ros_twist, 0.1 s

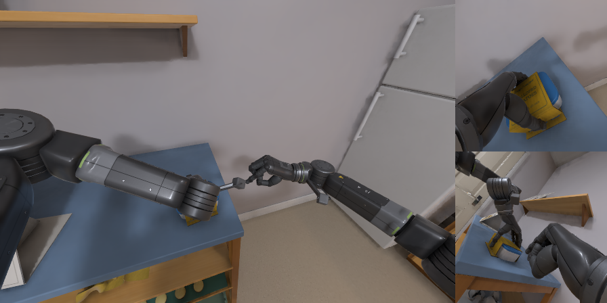R 521 -24 951, -3 83 -56, -2 56 83, 0, tips 21 44 80, 18 48 125, 6 44 74, -10 40 67, -22 39 60. L 480 138 893, 18 9 -98, -86 -46 -20, 96, tips 17 7 123, 20 -115 119, 4 -113 123, -13 -113 119, -28 -103 103. Base. Head 5 28. Camera 141 7 1324, 82 8 -57, 9 -100 -1

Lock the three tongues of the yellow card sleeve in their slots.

right_twist: {linear: {x: 0.000, y: 0.000, z: 0.000}, angular: {x: 0.00, y: 0.00, z: 0.00}}
right_gripper: {position: 0.000}
right_thumb: {thumb_x: 0.000, thumb_y: 0.000, thumb_z: 0.000}
right_index: {index_x: 0.000, index_y: 0.000, index_z: 0.000}
right_middle: {middle_x: 0.000, middle_y: 0.000, middle_z: 0.000}
right_ring: {ring_x: 0.000, ring_y: 0.000, ring_z: 0.000}
right_little: {little_x: 0.000, little_y: 0.000, little_z: 0.000}
left_twist: {linear: {x: 0.003, y: 0.003, z: -0.012}, angular: {x: 0.09, y: -0.07, z: 0.00}}
left_gripper: {position: 0.093}
left_thumb: {thumb_x: -0.011, thumb_y: 0.074, thumb_z: -0.010}
left_index: {index_x: 0.000, index_y: -0.033, index_z: -0.012}
left_middle: {middle_x: 0.010, middle_y: -0.024, middle_z: -0.002}
left_ring: {ring_x: 0.000, ring_y: 0.000, ring_z: 0.000}
left_little: {little_x: 0.000, little_y: 0.000, little_z: 0.000}
cmd_vel: {linear: {x: 0.000, y: 0.000}, angular: {z: 0.00}}
head: {pan: 0.00, tilt: 0.00}
